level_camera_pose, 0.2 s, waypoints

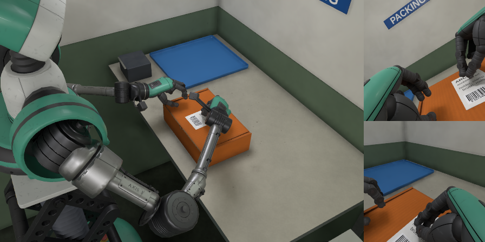R 73 842 957, -40 78 49, 58 -20 79, 0, tips 15 41 124, 23 50 125, 6 49 125, -10 42 60, -22 40 55. L -16 838 1019, 58 79 19, -68 60 -42, 26, tips 15 -26 124, 24 -67 125, 6 -67 125, -10 -40 66, -22 -39 60. Base. Camera 957, -1 68 73, 100 1 0
R518710489460578549558480579000t500500500i500500500m500500500r500500500l500500500 L496710505558579519432560458026t500500500i500500500m500500500r500500500l500500500 B500500500

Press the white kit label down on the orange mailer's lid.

R517714489460578549558480579000t500502499i500499499m500499499l501499499 L496713506557580519432560458027t500501500l501500499
